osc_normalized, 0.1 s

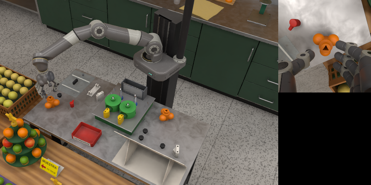R 703 -337 148, -1 1 -100, 96 -28 -1, 48, tips 0 -37 176, 30 34 178, 0 35 178, -30 34 178. Base. Camera 1304 1009 1572, -52 -46 -72, -69 72 4

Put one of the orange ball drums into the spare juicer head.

[0.003, -0.010, -0.054, 0.000, 0.000, 0.000, 0.37, 0.000, 0.000, 0.000, 0.000, 0.000, 0.000, 0.000, 0.000, 0.000, 0.000, 0.000, 0.000, 0.000, 0.000, 0.000]
